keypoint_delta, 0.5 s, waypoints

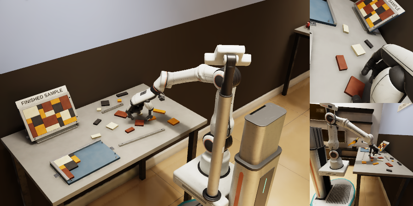R -72 1097 1637, -4 100 0, -100 -4 6, 38, tips 21 26 165, 21 107 167, 9 62 105, -14 57 94, -30 55 85. Base. Camera 1982, 1 52 86, 100 -2 0

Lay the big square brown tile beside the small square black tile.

R499520497495499500504500500t501502496i501497495m500500500r500500500l500500500 B500500500
